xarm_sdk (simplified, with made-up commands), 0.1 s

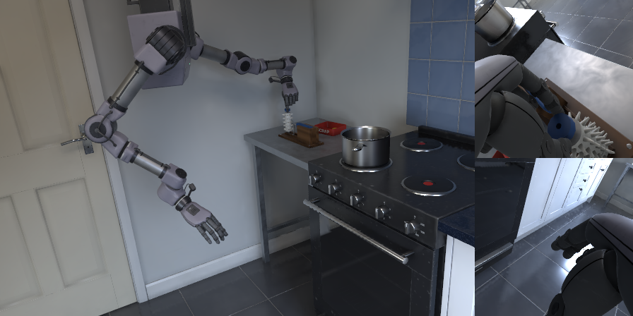R 117 -286 757, 31 9 -95, 66 -74 15, 96, tips 15 -12 123, 26 105 124, 5 106 125, -16 106 122, -40 102 103. L 524 504 1003, 0 0 -100, -8 100 0, 12, tips 15 -28 124, 22 -64 125, 5 -45 63, -12 -43 56, -28 -41 51. Camera 246 -1554 1476, -1 94 -33, 99 -3 -10
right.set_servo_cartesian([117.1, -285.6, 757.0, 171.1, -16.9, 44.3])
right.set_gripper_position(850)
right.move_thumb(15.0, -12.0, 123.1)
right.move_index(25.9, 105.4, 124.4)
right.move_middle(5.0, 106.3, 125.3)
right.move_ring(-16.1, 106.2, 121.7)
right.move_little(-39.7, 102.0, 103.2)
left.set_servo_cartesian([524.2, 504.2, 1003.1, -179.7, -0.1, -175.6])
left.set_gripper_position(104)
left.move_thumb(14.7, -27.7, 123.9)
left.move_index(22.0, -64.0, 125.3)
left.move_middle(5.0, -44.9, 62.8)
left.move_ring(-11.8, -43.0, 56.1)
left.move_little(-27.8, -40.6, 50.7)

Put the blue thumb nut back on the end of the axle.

right.set_servo_cartesian([116.3, -285.5, 756.9, 171.1, -16.8, 44.3])
left.set_servo_cartesian([523.4, 504.8, 1002.8, -180.0, -0.3, -175.5])
left.set_gripper_position(0)
left.move_thumb(17.6, -40.7, 120.9)
left.move_index(21.0, -50.0, 121.3)
left.move_middle(5.0, -44.9, 62.7)
left.move_ring(-11.7, -43.1, 56.1)
left.move_little(-27.7, -40.7, 50.7)
